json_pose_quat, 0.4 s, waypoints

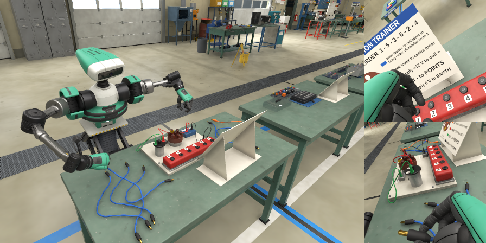R 474 -204 179, -69 28 -67, 38 92 0, 4, tips 15 33 125, 16 59 126, 6 45 63, -10 43 56, -22 42 51. L 465 327 291, 0 -1 -100, -99 -14 0, 10, tips 18 -29 107, 17 -65 108, 6 -43 74, -10 -41 66, -21 -39 60. Base. Camera 1425 -497 917, -67 57 -48, 63 77 4
{"right": {"position": [0.474, -0.204, 0.179], "rotation": [0.401, -0.178, -0.895, -0.078], "gripper": 0.004, "thumb": [0.015, 0.033, 0.125], "index": [0.016, 0.059, 0.126], "middle": [0.006, 0.045, 0.063], "ring": [-0.010, 0.043, 0.056], "little": [-0.022, 0.042, 0.051]}, "left": {"position": [0.465, 0.327, 0.291], "rotation": [0.003, 0.757, -0.654, 0.004], "gripper": 0.010, "thumb": [0.018, -0.029, 0.107], "index": [0.017, -0.065, 0.108], "middle": [0.006, -0.043, 0.074], "ring": [-0.010, -0.041, 0.066], "little": [-0.021, -0.039, 0.060]}, "base": [0.000, 0.000, 0.000]}

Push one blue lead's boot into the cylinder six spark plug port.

{"right": {"position": [0.495, -0.195, 0.229], "rotation": [0.455, -0.324, -0.809, -0.182], "gripper": 0.000, "thumb": [0.016, 0.042, 0.122], "index": [0.017, 0.050, 0.123], "middle": [0.006, 0.045, 0.064], "ring": [-0.010, 0.042, 0.057], "little": [-0.022, 0.042, 0.052]}, "left": {"rotation": [0.004, 0.756, -0.654, 0.004], "gripper": 0.011, "index": [0.018, -0.066, 0.108], "middle": [0.006, -0.044, 0.074]}}
